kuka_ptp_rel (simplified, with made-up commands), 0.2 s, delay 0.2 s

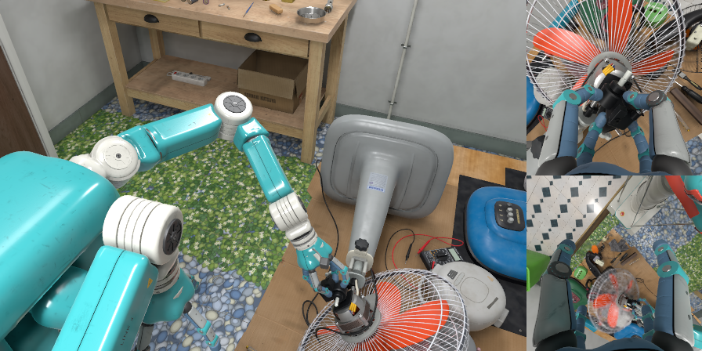R joints 103 24 -50 92 105 -112 5, 353 19 1189, 0 -1 -100, 0 100 -1, 126, tips 0 -73 123, 72 0 123, 0 72 123, -72 0 123. L joints 52 79 -68 110 -126 42 -31, 526 377 903, 60 -14 -79, -6 -99 13, 33, tips 0 25 122, 29 0 122, 0 -22 123, -31 0 122. Torso joints 460. Camera 600 -229 1776, -28 69 -67, 92 38 0

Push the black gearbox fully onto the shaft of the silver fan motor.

R: PTP_REL {A1 -0.03, A2 -0.03, A3 -0.04, A4 -0.19, A5 -0.07, A6 0.00, A7 -0.18}
L: PTP_REL {A1 0.02, A2 -0.38, A3 -0.09, A4 -0.55, A5 0.06, A6 -0.11, A7 -0.24}
L: GRIP(28.8)
L: SET_thumb({thumb_x 0.0, thumb_y 26.1, thumb_z 15.4})
L: SET_index({index_x 34.1, index_y 0.0, index_z 20.6})
L: SET_middle({middle_x 0.0, middle_y -35.5, middle_z 26.6})
L: SET_ring({ring_x -36.5, ring_y 0.0, ring_z 21.0})
